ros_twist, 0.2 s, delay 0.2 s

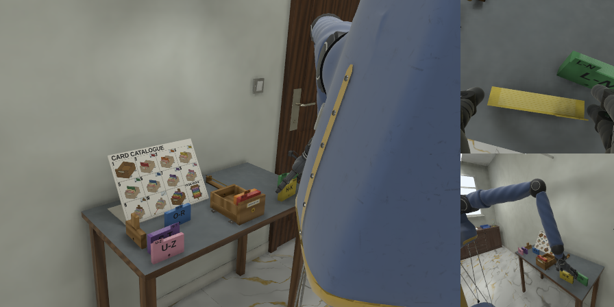R 112 -1029 75, 40 -29 -87, -50 -86 6, 147, tips 0 -85 177, 15 84 178, -15 84 178. Base. Camera 256 607 788, 8 -94 -33, -99 -10 5

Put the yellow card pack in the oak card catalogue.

twist: {linear: {x: 0.000, y: 0.000, z: 0.000}, angular: {x: 0.00, y: 0.00, z: 0.00}}
gripper: {position: 0.141}
thumb: {thumb_x: 0.000, thumb_y: 0.031, thumb_z: 0.005}
index: {index_x: 0.000, index_y: 0.000, index_z: 0.000}
middle: {middle_x: 0.000, middle_y: -0.037, middle_z: 0.005}
cmd_vel: {linear: {x: 0.000, y: 0.000}, angular: {z: 0.00}}
